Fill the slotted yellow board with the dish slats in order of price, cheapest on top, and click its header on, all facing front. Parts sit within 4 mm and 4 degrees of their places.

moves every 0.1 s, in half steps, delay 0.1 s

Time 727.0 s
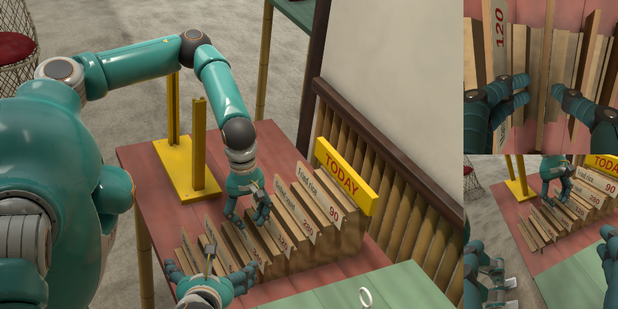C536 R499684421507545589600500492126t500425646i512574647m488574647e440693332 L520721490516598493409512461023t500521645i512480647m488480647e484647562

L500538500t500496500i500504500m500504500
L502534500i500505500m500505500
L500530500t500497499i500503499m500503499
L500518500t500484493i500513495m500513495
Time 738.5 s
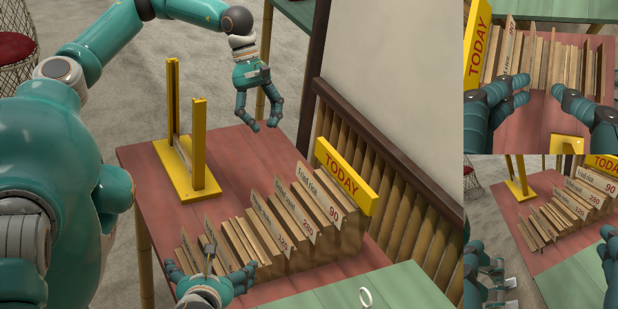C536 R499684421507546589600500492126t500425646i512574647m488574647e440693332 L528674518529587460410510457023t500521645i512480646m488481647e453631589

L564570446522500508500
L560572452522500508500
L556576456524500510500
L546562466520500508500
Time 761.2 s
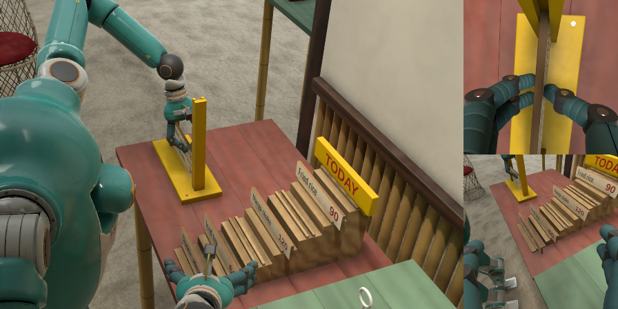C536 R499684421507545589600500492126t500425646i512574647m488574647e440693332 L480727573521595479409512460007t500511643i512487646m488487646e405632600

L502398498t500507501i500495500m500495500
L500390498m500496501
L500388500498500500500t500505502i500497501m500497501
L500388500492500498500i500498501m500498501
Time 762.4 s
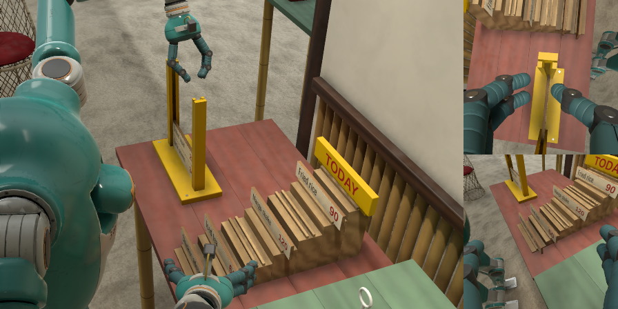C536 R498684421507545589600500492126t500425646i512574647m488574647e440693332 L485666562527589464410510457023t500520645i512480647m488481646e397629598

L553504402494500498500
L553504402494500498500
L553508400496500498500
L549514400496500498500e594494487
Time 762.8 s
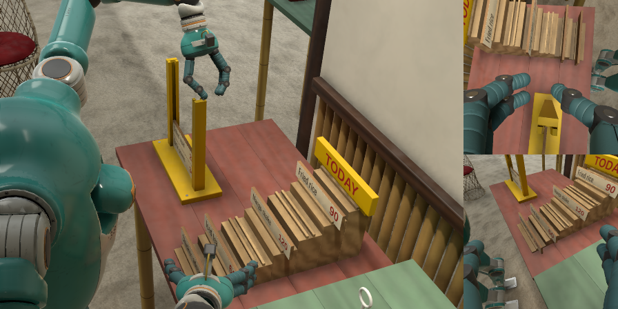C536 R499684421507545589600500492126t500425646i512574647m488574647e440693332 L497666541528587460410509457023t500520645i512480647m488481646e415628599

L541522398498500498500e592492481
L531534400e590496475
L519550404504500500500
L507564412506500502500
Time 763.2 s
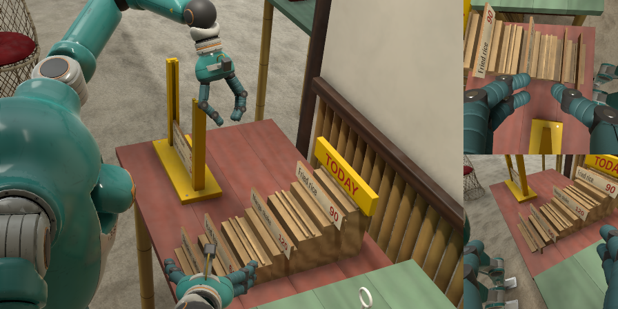C536 R499684421507546589600500492126t500425646i512574647m488574647e440693332 L506671519529587459410510457023t500520645i512480647m488481646e436627596

L495574420508500504500
L484584428512500506500
L476588436514500504500
L470592442514500504500e574518452
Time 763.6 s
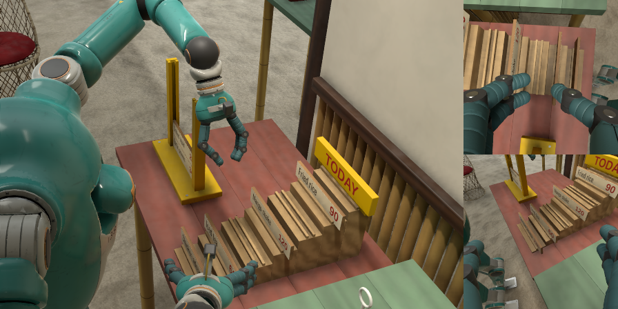C536 R499684421507546589600500492126t500425646i512574647m488574647e440693332 L505687502526590465410510458023t500520645i512480647m488481646e454630588

L468594444514500506500e576522445
L468592444514500506500e578532437
L470594446514500506500e576542429
L470588446514500506500
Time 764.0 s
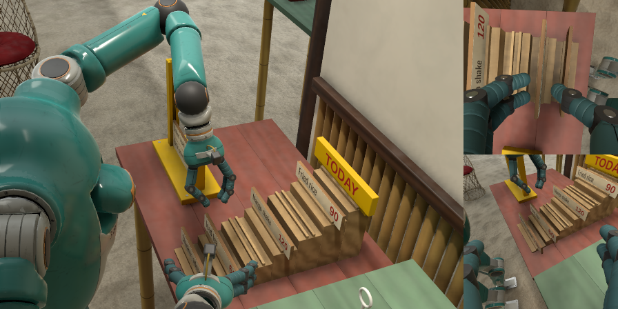C536 R499684421507546589600500492126t500425646i512574647m488574647e440693332 L498707489523594474409511459023t500520645i512480647m488481646e471635576

L472580452512498506500
L480562464508498504500
L488538478506500502500
L494518490
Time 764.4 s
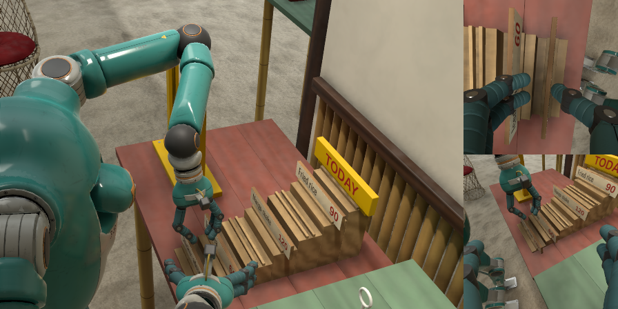C536 R499684421507545589600500492126t500425646i512574647m488574647e440693332 L492724479519597483409511460023t500520645i512480647m488481646e484645561

hold
hold
L500502500
L498522500
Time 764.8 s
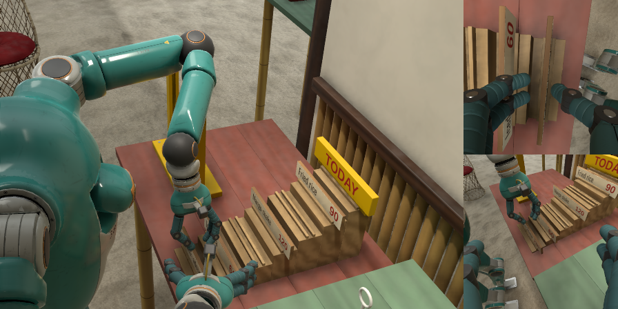C536 R499684421507545589600500492126t500425646i512574647m488574647e440693332 L491726478519597484409511460023t500520645i512480647m488481646e485646558

L498544498
L500550498498502498500
L500546500
L500540500
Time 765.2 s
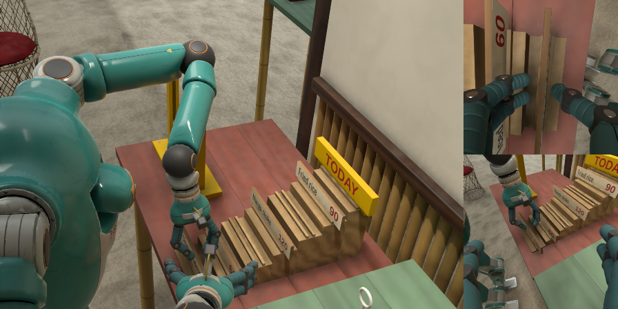C536 R499684421507545589600500492126t500425646i512574647m488574647e440693332 L491734478519597483409511461023t500520645i512480647m488481646e486652558

L500536500t500496500i500504500m500504500e504522492
L500532500t500495498i500504499m500504499
L500528500t500482493i500514495m500513495
L500516500t500496499i500503499m500503499
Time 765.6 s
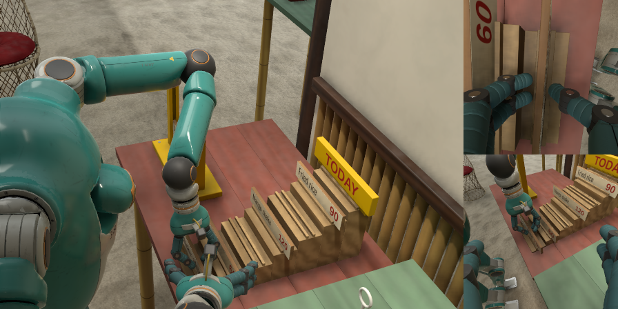C536 R499684421507545589600500492126t500425646i512574647m488574647e440693332 L491742478519597483409511461015t500516644i512484646m488484646e486658557

Lt500486494i500511496m500511496
Lt500484492i500514495m500514495
Lt500480489i500517493m500517493
Lt500472481i500524488m500524488
Lt500471480i500525487m500524487
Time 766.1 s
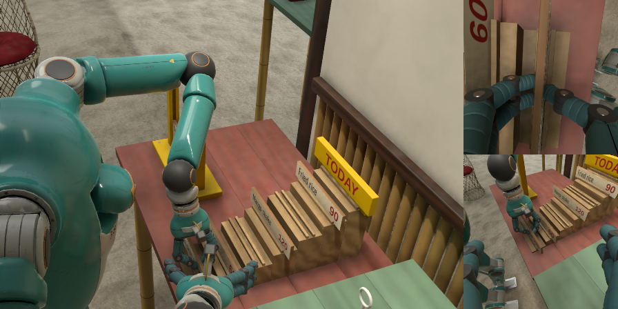C536 R499684421507545589600500492126t500425646i512574647m488574647e440693332 L491743478519597483409511461003t500509642i512489644m488489644e486659557

Lt500469479i500526486m500526486
hold
hold
L500476500
L502448500502500500500
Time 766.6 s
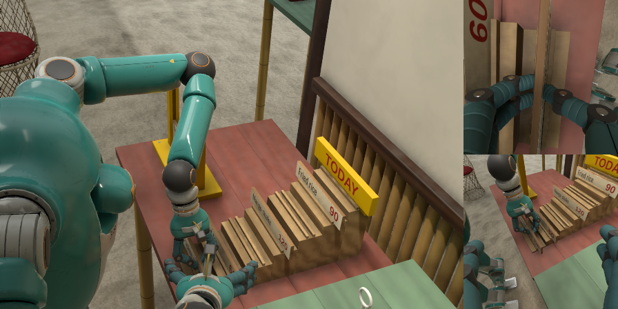C536 R499684421507545589600500492126t500425646i512574647m488574647e440693332 L491743478519597483409511461002t500508642i512489644m488489644e486659557

L506420506
L510404514
L516396524e474418532
L522398532e466420538
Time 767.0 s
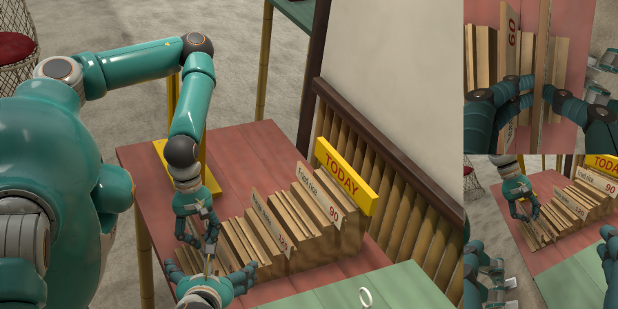C536 R499684421507545589600500492126t500425646i512574647m488574647e440693332 L493725480520597484409512461002t500508642i512489644m488489644e485648560

L526400538e458430542
L528404544e454442544
L532402546e452448542
L532408546e454458538
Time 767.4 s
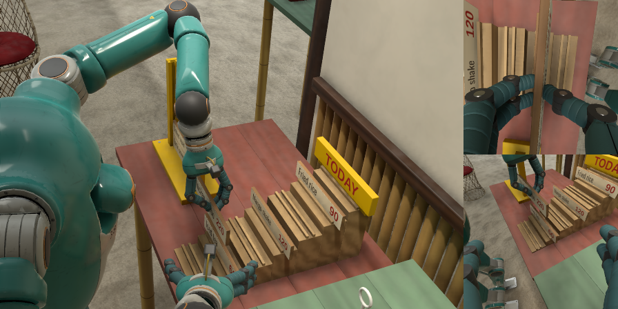C536 R499684421507545589600500492126t500425646i512574647m488574647e440693332 L499704489520597484409512461002t500508642i512489644m488489644e476632569

L530406546e454462532
L530404548e456464526
L530406550e460470522
L526410552500498502500e462476522
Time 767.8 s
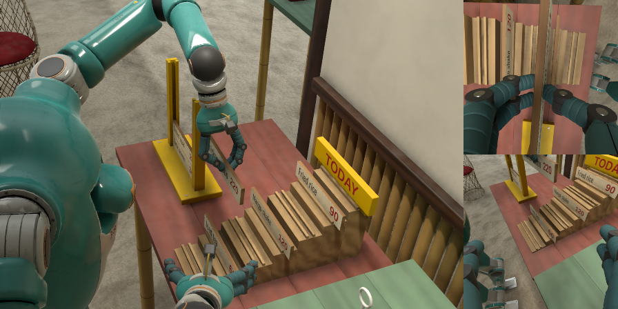C536 R499684421507545589600500492126t500425646i512574647m488574647e440693332 L505684499520597484409512461002t500508642i512489644m488489644e466624576

L520412560e460482524
L510422572500500500500e452484528
L495444584
L477466594
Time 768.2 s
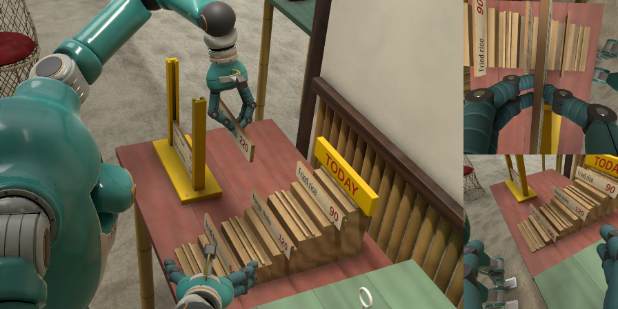C536 R499684421507545589600500492126t500425646i512574647m488574647e440693332 L509666513519597484409511460002t500508642i512489644m488489644e457620582

L465484598
L457496600
L453502598
L453502600500500500500
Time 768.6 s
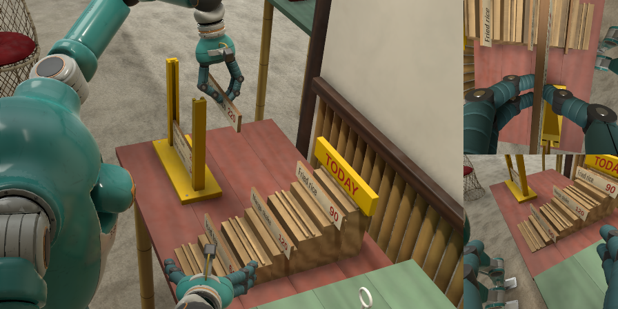C536 R499684421507545589600500492126t500425646i512574647m488574647e440693332 L501663534519597484409512460002t500508642i512489644m488489644e440622592

L455502598
L455502598
L457500594
L459500588
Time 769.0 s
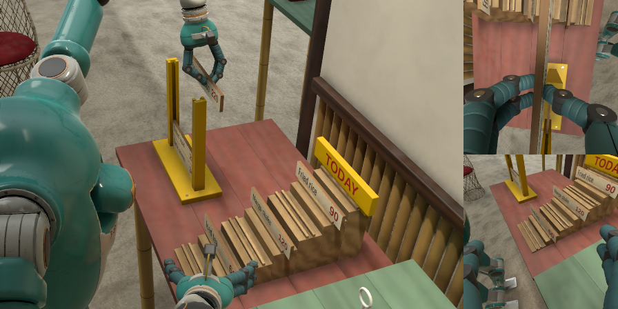C536 R499684421507545589600500492126t500425646i512574647m488574647e440693332 L491663555519597484409512460002t500508642i512489644m488489644e419626599

L468502566
L480502544
L492500520
hold
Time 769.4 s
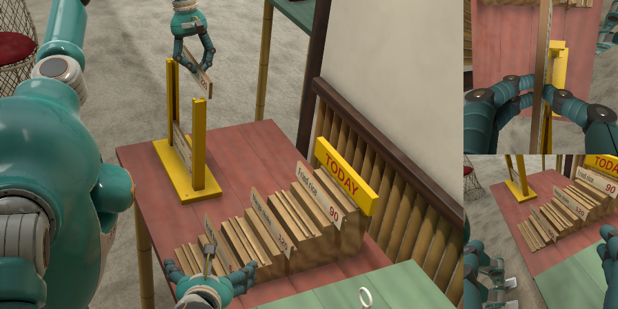C536 R499684421507545589600500492126t500425646i512574647m488574647e440693332 L485663568519597484409511460002t500508642i512489644m488489644e406628599

L500500500t500471480i500527485m500527485
hold
L498500502
L486502518
L472506536e462510498
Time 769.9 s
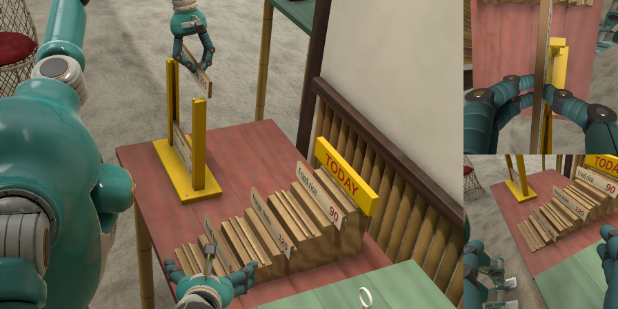C536 R499684421507545589600500492126t500425646i512574647m488574647e440693332 L485663569519597484409511460002t500508642i512489644m488489644e406628599

L466510542502498498500e456514496
L472512534
L482516522
L492520512
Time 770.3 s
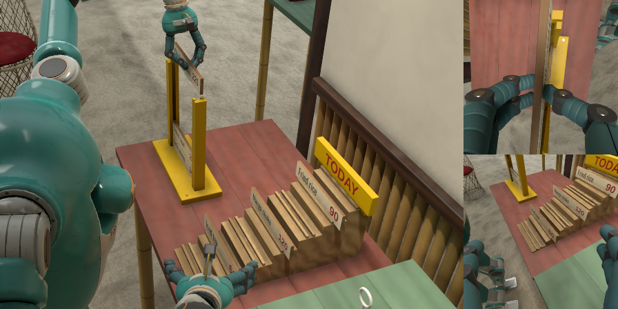C536 R498684421507545589600500492126t500425646i512574647m488574647e440693332 L479666576520597485409512460002t500508642i512489644m488489644e397630598

L496524506
L498524502
L500522500
L500520500
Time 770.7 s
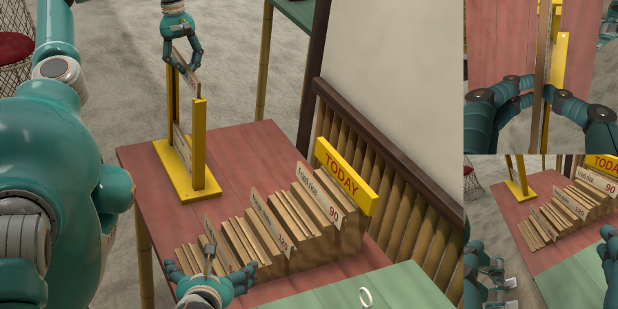C536 R499684421507545589600500492126t500425646i512574647m488574647e440693332 L478670578520597485409512460002t500508642i512489644m488489644e394630598

L500514500
hold
hold
hold
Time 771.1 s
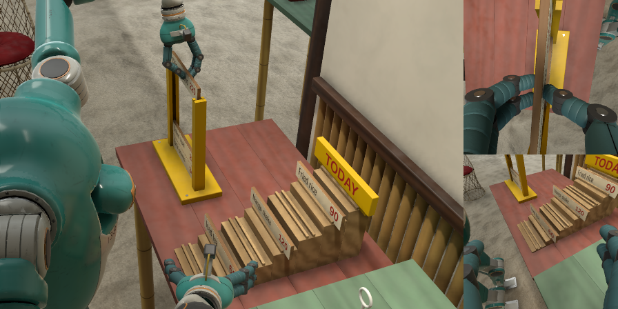C536 R499684421507545589600500492126t500425646i512574647m488574647e440693332 L478673578520597485409512460002t500508642i512489644m488489644e394630598

L500502500t500470479i500526486m500526486
L500524500
L500550500
L500574500
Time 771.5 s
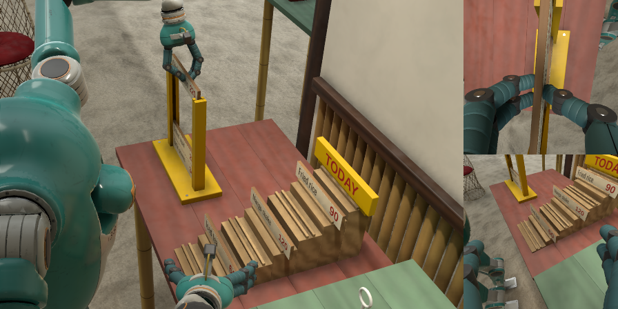C536 R499684421507545589600500492126t500425646i512574647m488574647e440693332 L478677578520597485409512460002t500508642i512489644m488489644e393630598

L500588500
L502596500
L502596500
L502596500
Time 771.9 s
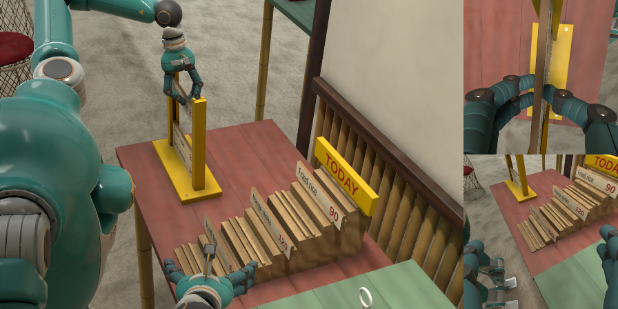C536 R498684421507545589600500492126t500425646i512574647m488574647e440693332 L478696578520597485409512460002t500508642i512489644m488489644e393630597

L500592500
L500576500
L500558502
L500540500502500500500
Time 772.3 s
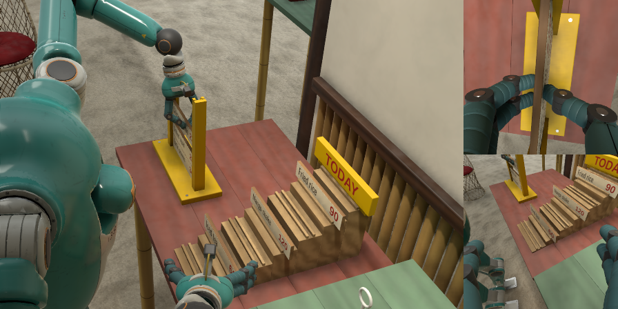C536 R499684421507545589600500492126t500425646i512574647m488574647e440693332 L478714577520597485409512460002t500508642i512489644m488489644e397630598

L500526500
L500512500
hold
hold
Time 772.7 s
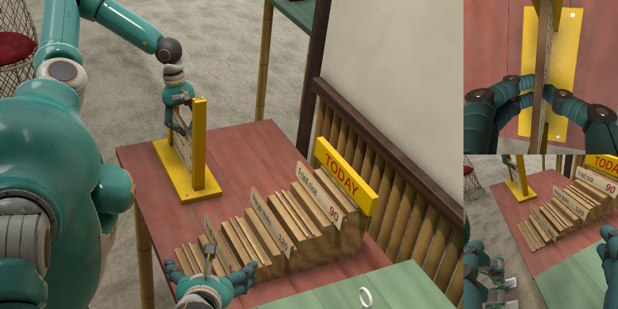C536 R499684421507545589600500492126t500425646i512574647m488574647e440693332 L478718577520597485409513460002t500508642i512489644m488489644e399631599

L500502500t500476485i500521490m500520490
Lt500491496i500507497m500507497
L500498500t500501500i500499500m500499500
L500476500t500502500i500498500m500498500
L500450500t500503500i500497500m500497500
L500418500
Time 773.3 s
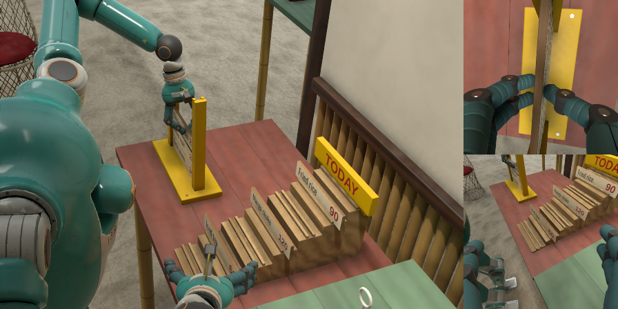C536 R499684421507545589600500492126t500425646i512574647m488574647e440693332 L478715578520597485409512460008t500511642i512487645m488487645e399630599

L500398500498500500500
L500390500492500498500t500504502i500497501m500497501
L500390500486500496500t500506502i500496501m500496501
L500390502480500492500t500506502m500496501e478508496
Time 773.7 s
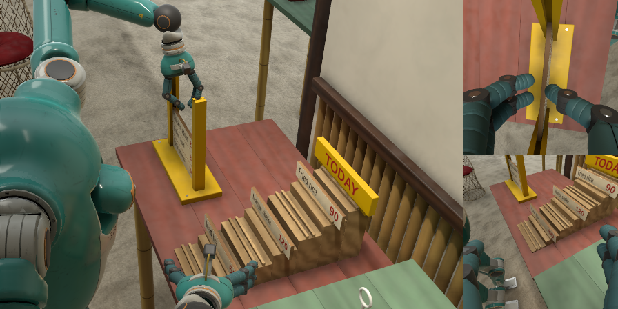C536 R499684421507545589600500492126t500425646i512574647m488574647e440693332 L478693578521596482409512460013t500514643i512484645m488484645e393629597

L502392500478500492500t500505501i500497501m500497501
L510398486478500492500t500503501
L524412464478500492500t500502501
L542444438482500494500
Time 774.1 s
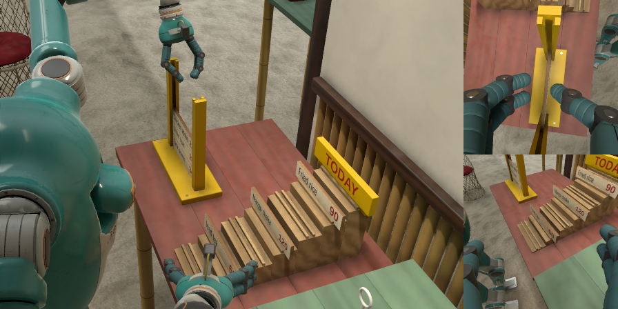C536 R498684421507545589600500492126t500425646i512574647m488574647e440693332 L479671575526591468410511458022t500520645i512481646m488481646e390630596

L555474418488500496500
L561494408492500498500
L561502406494500496500
L559504408494500496500
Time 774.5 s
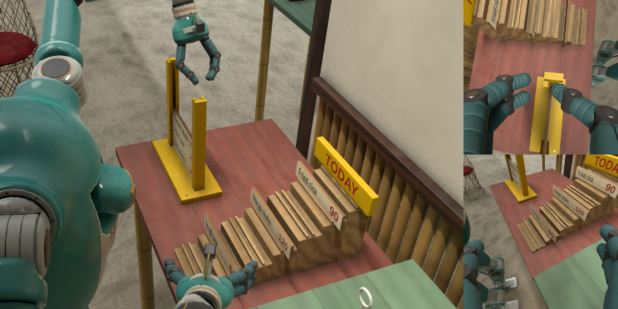C536 R499684421507545589600500492126t500425646i512574647m488574647e440693332 L491665557529587460410510457023t500521645i512481646m488481646e401629599

L559504408492500496500
L561504408492500498500
L559508408494500498500e590492489
L561516410496500496500
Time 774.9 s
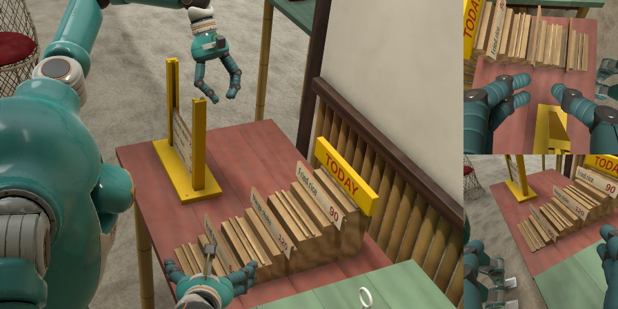C536 R499684421507545589600500492126t500425646i512574647m488574647e440693332 L504666537530585456410509456023t500521645i512481646m488481646e419628599

L559522412
L557538416
L557548420500500500500
L556560428502500502500
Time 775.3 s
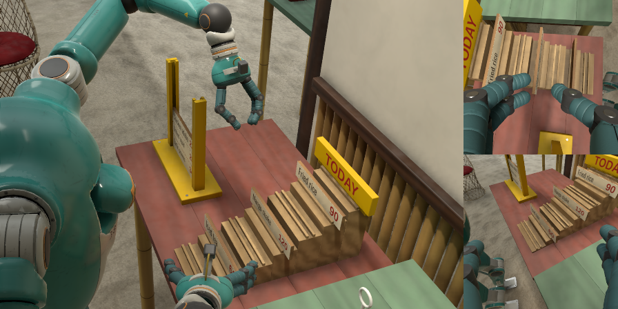C536 R499684421507546589600500492126t500425646i512574647m488574647e440693332 L516673518531584455410510457023t500521645i512481646m488481646e439628595

L552572434506500502500e586510457
L548580442508500502500
L544584448508500502500
L540588454508500502500
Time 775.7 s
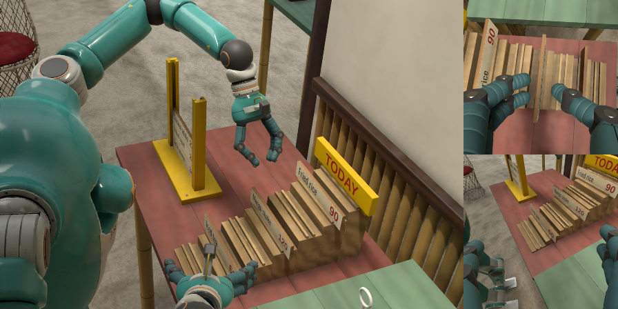C536 R499684421507545589600500492126t500425646i512574647m488574647e440693332 L527688504529586458410510457023t500521645i512481646m488481646e459631585

L536580460508500502500
L528562470508500502500
L518540480
L508520490502498500500
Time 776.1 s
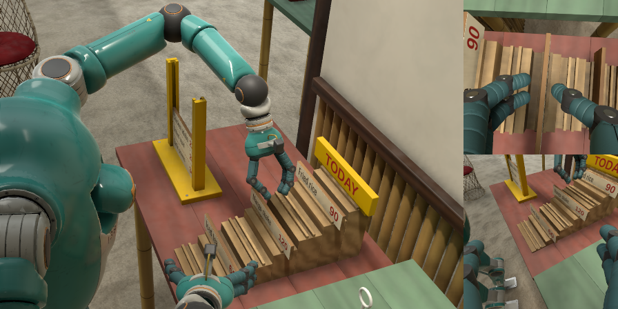C536 R499684421507545589600500492126t500425646i512574647m488574647e440693332 L534704496527589463410510458023t500521645i512481646m488481646e471637576

L502506498
hold
hold
L500518500
L498538500502502500500
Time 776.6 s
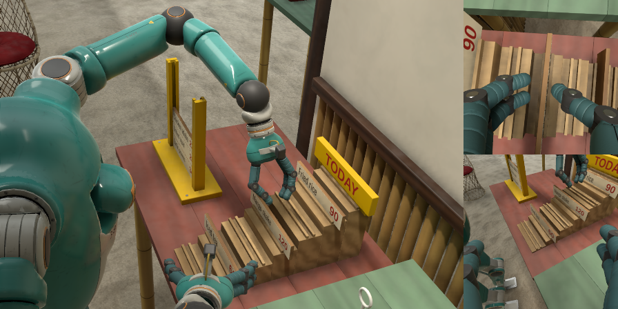C536 R499684421507545589600500492126t500425646i512574647m488574647e440693332 L534705496527589464410510457023t500521645i512481646m488481646e473638574

L498550500
L498548500e506516498
L498542500
L500532500500500498500
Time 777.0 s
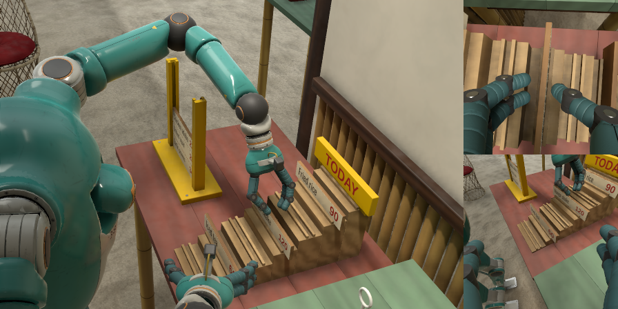C536 R499684421507545589600500492126t500425646i512574647m488574647e440693332 L534715496527589464410511458023t500521645i512481646m488481646e475642574

L500530502
L498530502t500496500i500504500m500504500
L500526500t500495498i500503499m500503499
L500522500t500482492i500513495m500513495
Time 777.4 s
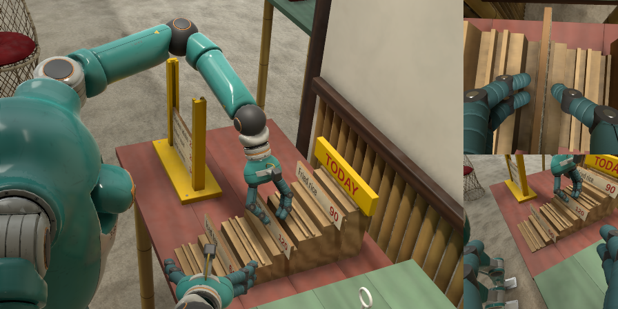C536 R499684421507545589600500492126t500425646i512574647m488574647e440693332 L534721496528589464410511458022t500520646i512481647m488481646e475646574

L500514500t500496499i500503499m500503499
Lt500486494i500511496m500511496
L500502500t500479488i500518492m500518492
Lt500471481i500524488m500524488
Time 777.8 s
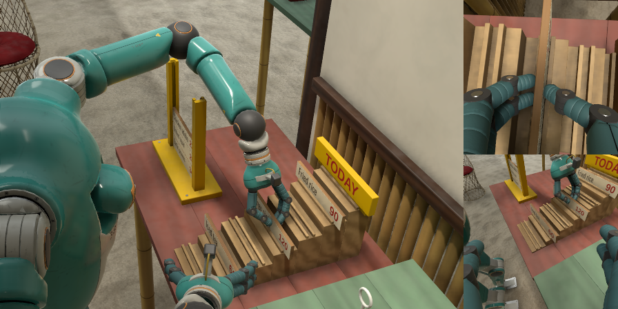C536 R499684421507545589600500492126t500425646i512574647m488574647e440693332 L534724496528589464410511458006t500511642i512488644m488488644e476647573

Lt500472480i500525487m500524487
Lt500471480i500526486m500526487
L500500500
hold
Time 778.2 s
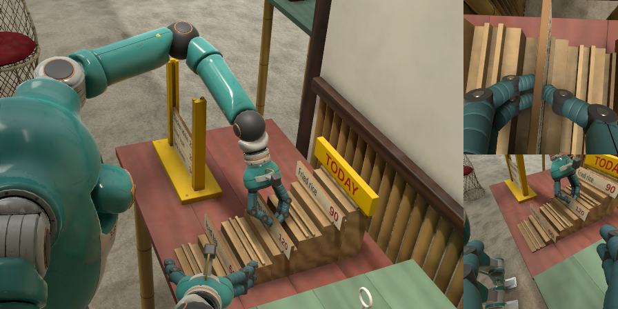C536 R499684421507545589600500492126t500425646i512574647m488574647e440693332 L534724496528589464410511458002t500508641i512489644m488489644e476647573

Lm500526486
hold
L500486500
L500462500
L498434502
L492410506502500502500
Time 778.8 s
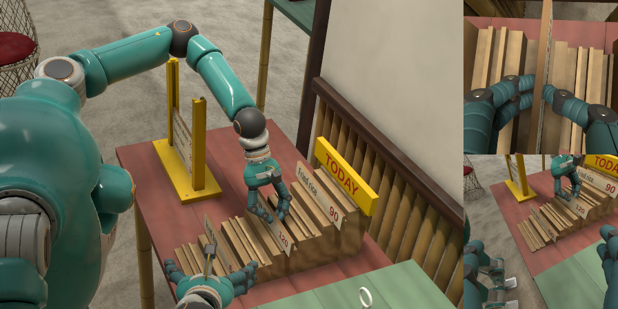C536 R499684421507545589600500492126t500425646i512574647m488574647e440693332 L534721496528589464410511458002t500508641i512489644m488489644e475646574

L486396512e474442512
L480394518e466442518
L474396526e460450524
L470400530e458460526
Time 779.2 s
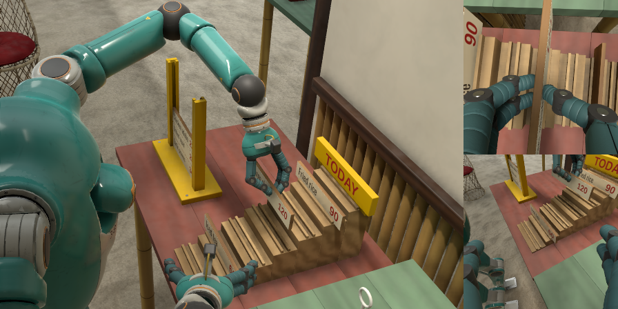C536 R499684421507545589600499492126t500425646i512574647m488574647e440693332 L531700498528590465410512458002t500508641i512489644m488489644e470634577

L468398532e452458526
L468398534e450460524
L464404538e448466524
L462408544
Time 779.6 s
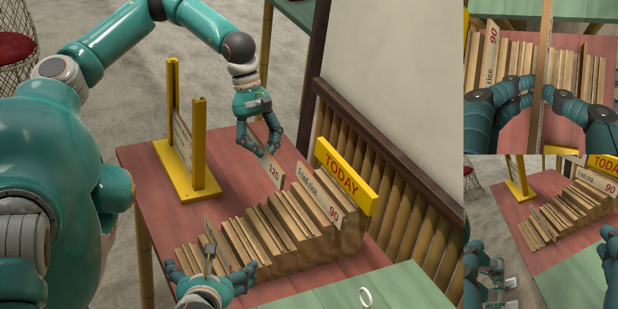C536 R499684421507545589600500492126t500425646i512574647m488574647e440693332 L525678506528590465410511458002t500508641i512489644m488489644e460626582

L458420556498500502500
L452436570
L447458582
L447482592
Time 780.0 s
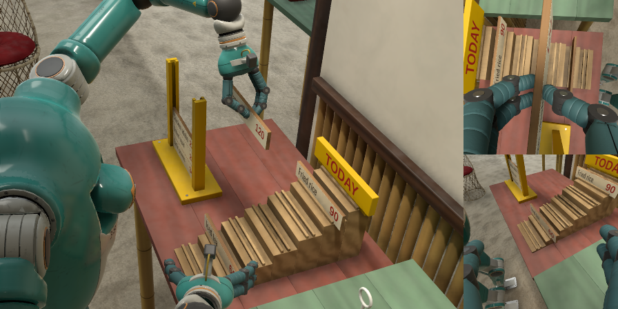C536 R499684421507545589600500492126t500425646i512574647m488574647e440693332 L516661518527590465410511458002t500508641i512489644m488489644e447622589

L447498594
L447502596
L447502596
L447502596
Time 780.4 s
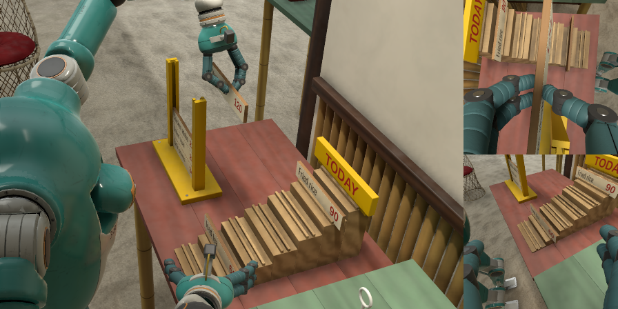C536 R499684421507545589600500492126t500425646i512574647m488574647e440693332 L504659538527590465410511458002t500508641i512489644m488489644e427625597

L447500596
L447500596500500500500
L447502594
L449502588e436514496
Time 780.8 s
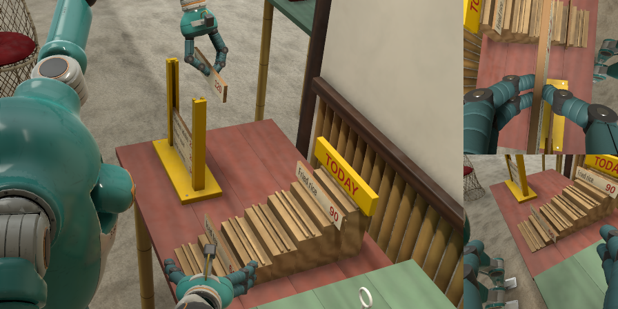C536 R499684421507545589600500492126t500425646i512574647m488574647e440693332 L492659559527589464410511458002t500508641i512489644m488489644e408628599

L458500574e454514496
L472500554e470510498
L484502532502500500500
L492500512
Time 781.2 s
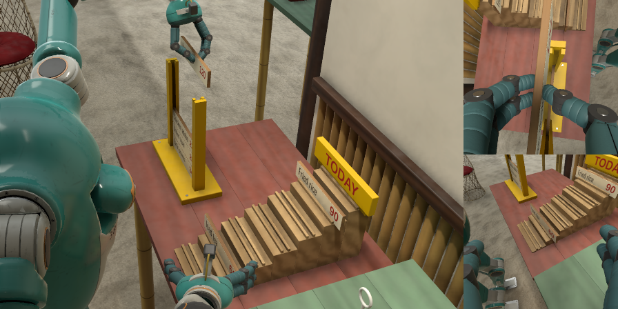C536 R498684421507545589600500492126t500425646i512574647m488574647e440693332 L483659575527589464410510458002t500508641i512489644m488489644e397630598

hold
hold
Lt500472482m500527485
L494508502
